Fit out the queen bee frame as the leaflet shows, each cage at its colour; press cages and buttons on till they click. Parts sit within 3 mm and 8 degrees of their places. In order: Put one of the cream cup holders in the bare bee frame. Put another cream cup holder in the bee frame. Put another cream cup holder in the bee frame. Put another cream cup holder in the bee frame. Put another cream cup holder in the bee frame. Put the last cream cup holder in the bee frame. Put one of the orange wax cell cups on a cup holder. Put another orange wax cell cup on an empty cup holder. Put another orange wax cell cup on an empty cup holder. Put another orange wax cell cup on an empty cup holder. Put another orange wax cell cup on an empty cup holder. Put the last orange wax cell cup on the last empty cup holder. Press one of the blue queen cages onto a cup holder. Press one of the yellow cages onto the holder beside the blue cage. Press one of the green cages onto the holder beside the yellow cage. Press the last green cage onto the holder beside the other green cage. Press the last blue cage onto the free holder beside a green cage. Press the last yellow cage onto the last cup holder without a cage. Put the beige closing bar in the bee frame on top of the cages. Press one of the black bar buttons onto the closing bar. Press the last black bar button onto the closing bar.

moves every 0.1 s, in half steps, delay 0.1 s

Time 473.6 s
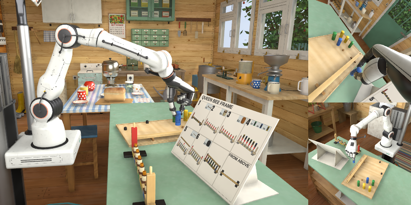C514 R530581546501600500579499561008t522545676i522585678m509563590r486559581l469559573e405492536

R468488395499506503500
R469488394
R469488394498504504500
R468490392497504502500
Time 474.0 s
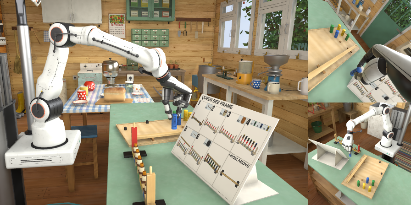C514 R523578523501600501581499558008t522545676i522585678m509564589r486561579l469560572e402491531

R469492394498504501500
R468492392499504503500
R468494392498506504500
R468494392
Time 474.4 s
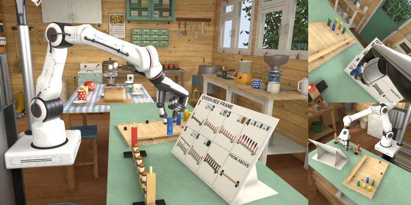C514 R517576500501600500583499555008t522545676i522585678m509564589r486561579l469560572e401492525

R468496395498504501500
R468498395498504501500
R468498392498506501500
R468500395499506503500
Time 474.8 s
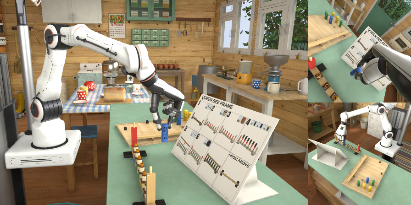C514 R511575476501600500585499552008t522545676i522585678m509564589r486561579l469560572e403494517

R467500394499504503500
R468502395498504501500
R467506394498504501500
R470508399498504501500
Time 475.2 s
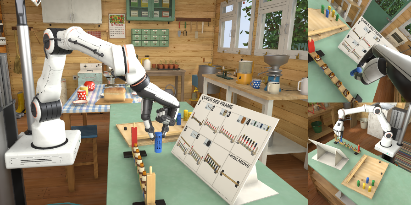C514 R504576453500600501587499550008t522545676i522585678m509564589r486561579l469560572e406500506

R470512399498506501500
R469514404
R473520418498504501500
R480524442
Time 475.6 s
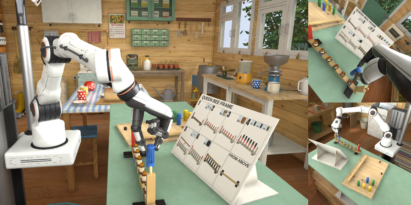C514 R499579432500600501588500547008t522545676i522585678m509564589r486561579l469560572e408508494

R488524465
R491522482
R497514495
R498506501497502499500
